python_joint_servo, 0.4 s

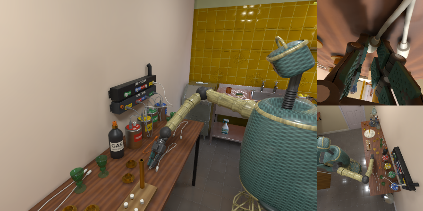R joints 96 31 61 106 -77 -20 -19, 712 102 31, 11 70 -71, -99 16 0, 15. Torso joints 686. Base. Camera 256 916 804, 42 -84 -35, -89 -45 1
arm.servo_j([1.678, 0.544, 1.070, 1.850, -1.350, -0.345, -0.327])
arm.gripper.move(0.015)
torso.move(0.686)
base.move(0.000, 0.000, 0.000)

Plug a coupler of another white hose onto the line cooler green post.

arm.servo_j([1.794, 0.570, 1.081, 1.915, -1.353, -0.401, -0.209])
arm.gripper.move(0.000)
